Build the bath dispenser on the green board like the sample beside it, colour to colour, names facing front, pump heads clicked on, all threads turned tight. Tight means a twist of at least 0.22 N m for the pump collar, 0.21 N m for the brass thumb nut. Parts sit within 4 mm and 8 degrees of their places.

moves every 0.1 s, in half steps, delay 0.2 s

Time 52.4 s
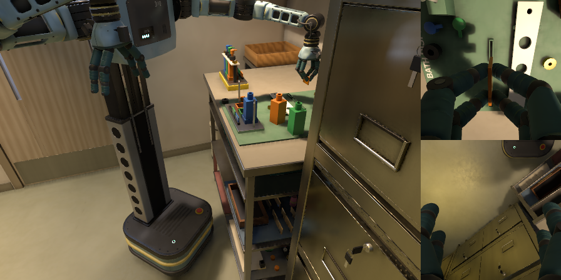C531 R441550406500600500553500585112t519434631i519566631m481566631r481434631e368518397 L598598530500600500401500486000t519506630i519493630m481493631r481506631e533529568

hold
hold
L496498501
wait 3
L483502500501500499500
L463506501501500496500
L428512500504500493500
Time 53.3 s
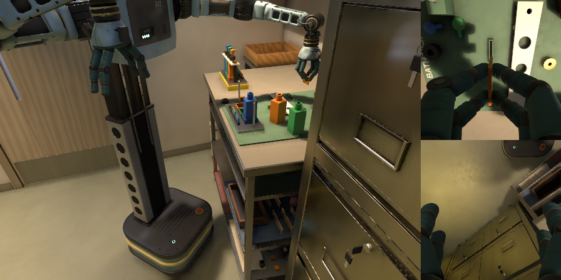C531 R441550406500600500553500585112t519434631i519566631m481566631r481434631e368518397 L598598530500600500401500486000t519506630i519493630m481493631r481506631e533529568

L397518500504500490500
L368524498507500487500
L350528497508500486500
L341532494510502487500
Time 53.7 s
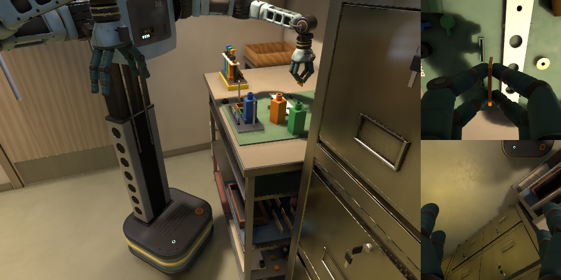C531 R441550406500600500553500585112t519434631i519566631m481566631r481434631e368518397 L589600529504600502401504486000t519506630i519493630m481493631r481506631e530528578

L339532494510502487500
L339532494510502487500
L339532497508500486500
L339532497508500486500
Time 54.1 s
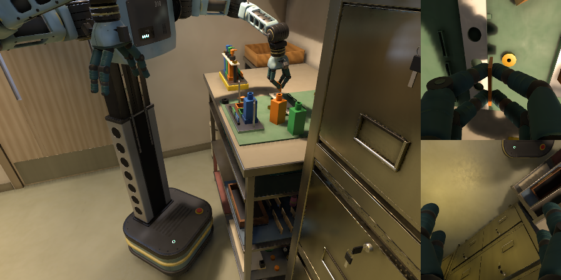C531 R441550406500600500553500585112t519434631i519566631m481566631r481434631e368518397 L565605529513599507402513487000t519506630i519493630m481493631r481506631e525528590

L339532497508500486500
L342534497510500487500i500539466m500541465e512528473
L349534495510500487500
L371536495508500489500
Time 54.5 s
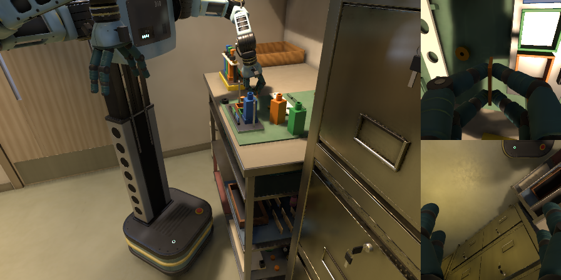C531 R441550406500600500553500585112t519434631i519566631m481566631r481434631e368518397 L539610528521597512403523488000t519506630i519493630m481493631r481506631e522530593

L397538497506500491500
L434536500503500494500
L462530502
L486518503
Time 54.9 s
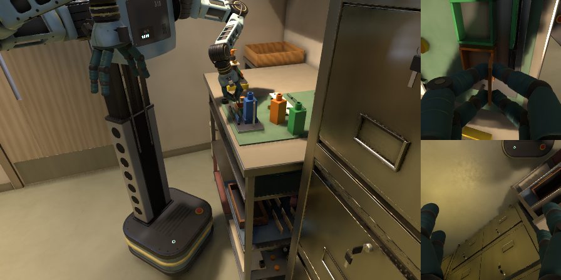C531 R441550405500600500553500585112t519434631i519566631m481566631r481434631e368518397 L517616527529594517405531490000t519506630i519493630m481493631r481506631e525537585

hold
hold
hold
hold
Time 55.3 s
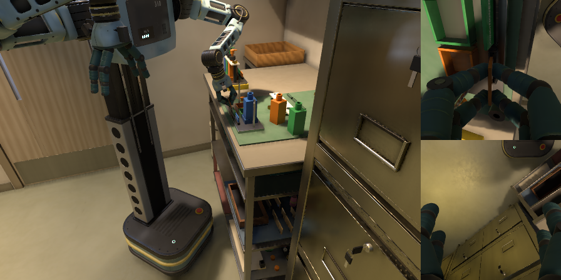C531 R441550406500600500553500585112t519434631i519566631m481566631r481434631e368518397 L512620527530594517406532490000t519506630i519493630m481493631r481506631e526541582

Lt500475484
hold
L501500501
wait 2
L499500501
hold
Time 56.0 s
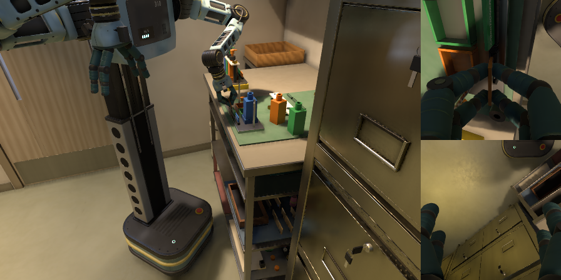C531 R441550405500600500553500585112t519434631i519566631m481566631r481434631e368518397 L512620527530594517406532490000t519506630i519493630m481493631r481506631e526541582

hold
L497500503501500496500
L497502503501502490500
L497506503503502489500
L497510503501502490500
L497510503
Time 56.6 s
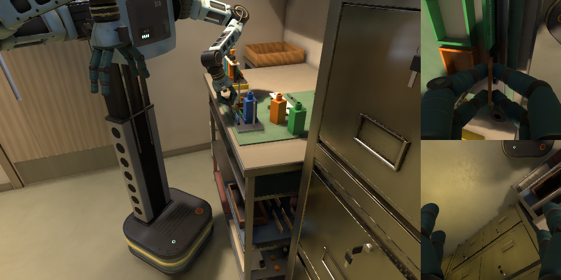C531 R441550406500600500553500585112t519434631i519566631m481566631r481434631e368518397 L512620527532593518407534491000t519506630i519493630m481493631r481506631e526541582

L497508503
L499506501500500503500
L499504501499498510500
L503502500498498520500
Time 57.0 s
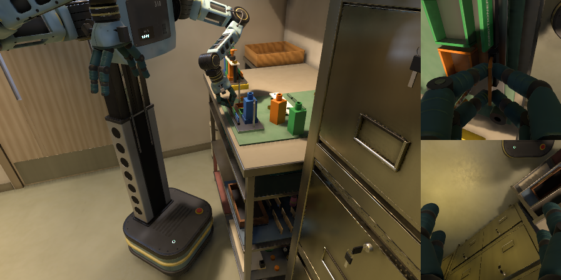C531 R441550405500600500553500585112t519434631i519566631m481566631r481434631e368518397 L512622527536592518408537492000t519506630i519493630m481493631r481506631e526543580

L507500501495496531500
L511500500494496538500
L513500498492494543500t500475485i500539465
L511500500489496537500
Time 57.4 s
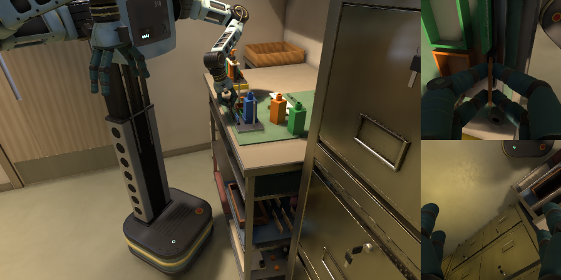C531 R441550405500600500553500585112t519434631i519566631m481566631r481434631e368518397 L513622527524595517404526490000t519506630i519493630m481493631r481506631e526541582

L507502501485498524500
L503504506480500512500
L502508507480500503500
L499510507483500500500
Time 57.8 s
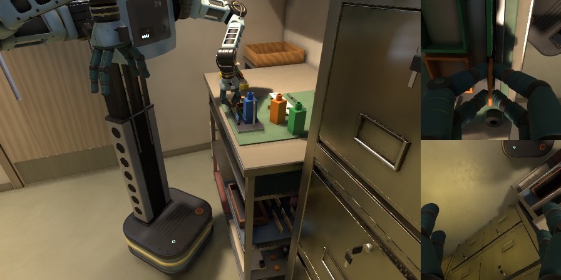C531 R441550406500600500553500585112t519434631i519566631m481566631r481434631e368518397 L514623527505599511401507487000t519506630i519493630m481493631r481506631e524537589

L499510504490500499500
L499508504
hold
hold
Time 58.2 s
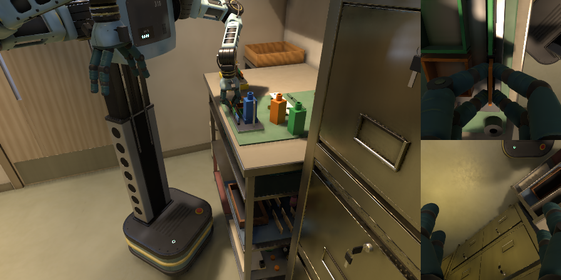C531 R441550406500600500553500585112t519434631i519566631m481566631r481434631e368518397 L514624528505600503401505486000t519506630i519493630m481493631r481506631e521535594

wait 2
L499500501t500486493i500523486m500524486r500476486
Lt500499500i500499500m500501500r500501500
Lt500502500i500498500m500498500r500502500
L499498501t500504500i500496500m500496500r500504500
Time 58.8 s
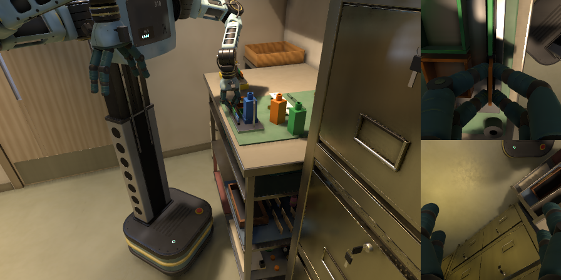C531 R441550406500600500553500585112t519434631i519566631m481566631r481434631e368518397 L514625528505600503401505486000t519506630i519493630m481493631r481506631e521536594

L499490501t500511500i500491500m500489499r500511499
L500476500t500525499i500476499m500475498r500525498
L507450496500496500500t500528500i500474500m500473499r500527499
L517426491499494501500t500520500m500480500
